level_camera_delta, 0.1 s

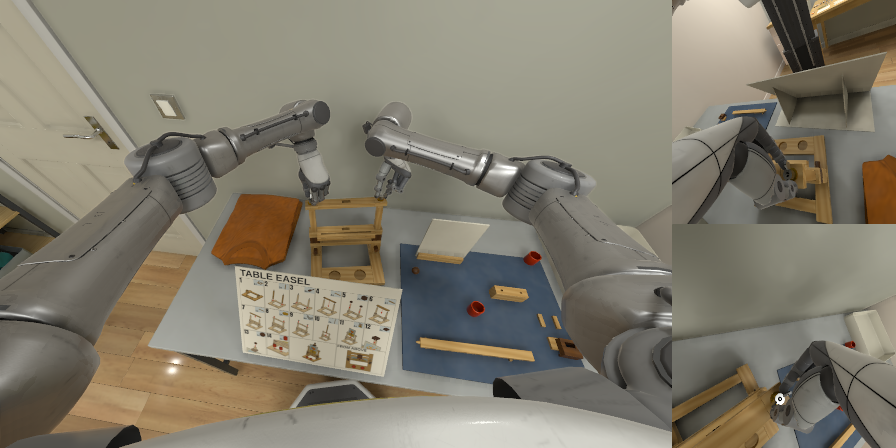R 146 552 555, -35 88 -32, 80 46 38, 10, tips 15 32 135, 16 69 136, 7 47 80, -11 43 71. L -78 551 536, -12 99 12, -56 -17 81, 8, tips 16 -33 135, 17 -67 135, 7 -47 80, -11 -43 71. Base. Camera 825, 0 79 62, 100 0 0

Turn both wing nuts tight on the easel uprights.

R500499500500495501497t501502499i500500499m500500499r500500500 L500499501499495501499t500499500i500500499m500500500r500500500 B500500500
